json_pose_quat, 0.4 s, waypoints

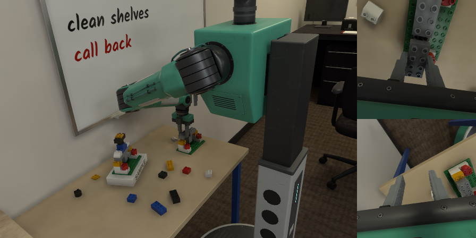R 551 -368 177, 0 1 -100, -95 32 1, 44. L 455 -141 94, 1 0 -100, -100 -8 -1, 31. Base. Camera -375 888 817, 58 -69 -43, -79 -62 -6
{"right": {"position": [0.551, -0.368, 0.177], "rotation": [0.000, -0.585, 0.811, 0.004], "gripper": 0.044}, "left": {"position": [0.455, -0.141, 0.094], "rotation": [0.002, -0.737, 0.676, -0.002], "gripper": 0.031}, "base": [0.000, 0.000, 0.000]}

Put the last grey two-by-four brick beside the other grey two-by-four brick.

{"right": {"position": [0.551, -0.367, 0.177]}, "left": {"position": [0.454, -0.146, 0.090], "gripper": 0.021}}
